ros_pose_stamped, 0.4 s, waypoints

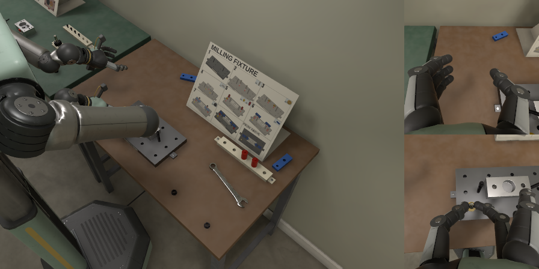R 341 113 100, 64 8 -76, 21 -97 8, 7, tips 0 -13 145, 23 90 139, 0 11 147, -23 90 139. L 451 294 171, 75 15 -64, 16 -99 -4, 72, tips 0 45 145, 23 -44 147, 0 -44 147, -23 -44 147. Base. Camera 138 -819 1158, 33 49 -81, 83 -55 0
right_pose: {position: {x: 0.3407, y: 0.1126, z: 0.1005}, orientation: {x: 0.932, y: 0.114, z: 0.343, w: 0.001}}
right_gripper: {position: 0.0071}
right_thumb: {thumb_x: 0.0000, thumb_y: -0.0133, thumb_z: 0.1454}
right_index: {index_x: 0.0230, index_y: 0.0904, index_z: 0.1389}
right_middle: {middle_x: 0.0000, middle_y: 0.0115, middle_z: 0.1469}
right_ring: {ring_x: -0.0230, ring_y: 0.0898, ring_z: 0.1389}
left_pose: {position: {x: 0.4513, y: 0.2939, z: 0.1707}, orientation: {x: -0.903, y: -0.062, z: -0.421, w: 0.052}}
left_gripper: {position: 0.0718}
left_thumb: {thumb_x: 0.0000, thumb_y: 0.0455, thumb_z: 0.1449}
left_index: {index_x: 0.0230, index_y: -0.0439, index_z: 0.1468}
left_middle: {middle_x: 0.0000, middle_y: -0.0440, middle_z: 0.1469}
left_ring: {ring_x: -0.0230, ring_y: -0.0439, ring_z: 0.1466}
base: {forward: 0.0000, left: 0.0000, turn_left: 0.000}

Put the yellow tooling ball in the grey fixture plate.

right_pose: {position: {x: 0.3370, y: 0.1262, z: 0.0782}, orientation: {x: 0.932, y: 0.109, z: 0.346, w: 0.005}}
right_gripper: {position: 0.0000}
right_thumb: {thumb_x: 0.0000, thumb_y: -0.0091, thumb_z: 0.1433}
right_index: {index_x: 0.0230, index_y: 0.0958, index_z: 0.1351}
right_middle: {middle_x: 0.0000, middle_y: 0.0052, middle_z: 0.1446}
right_ring: {ring_x: -0.0230, ring_y: 0.0905, ring_z: 0.1384}
left_pose: {position: {x: 0.4517, y: 0.2929, z: 0.1706}, orientation: {x: -0.904, y: -0.060, z: -0.421, w: 0.052}}
left_gripper: {position: 0.0731}
left_thumb: {thumb_x: 0.0000, thumb_y: 0.0467, thumb_z: 0.1449}
left_index: {index_x: 0.0230, index_y: -0.0443, index_z: 0.1468}
left_middle: {middle_x: 0.0000, middle_y: -0.0435, middle_z: 0.1470}
left_ring: {ring_x: -0.0230, ring_y: -0.0442, ring_z: 0.1466}
base: {forward: 0.0003, left: 0.0010, turn_left: -0.001}
